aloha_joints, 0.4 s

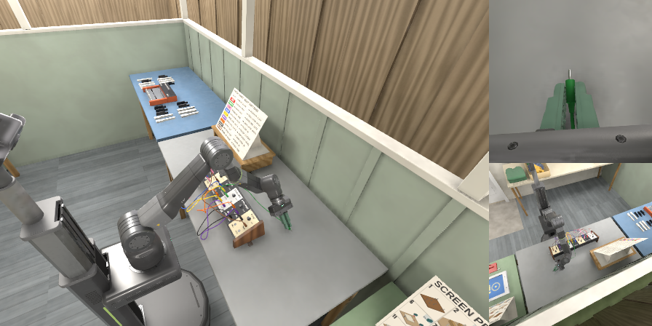R joints -3 62 73 -55 56 -57, 693 -162 30, 8 -68 -73, -99 -12 0, 10. Torso joints 461. Base. Camera 164 -660 1012, 37 66 -65, 88 -47 2
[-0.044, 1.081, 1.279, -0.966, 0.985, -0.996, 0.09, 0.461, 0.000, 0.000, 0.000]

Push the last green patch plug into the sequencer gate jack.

[-0.069, 0.945, 1.269, -0.859, 1.082, -1.151, 0.00, 0.461, 0.000, 0.000, 0.000]
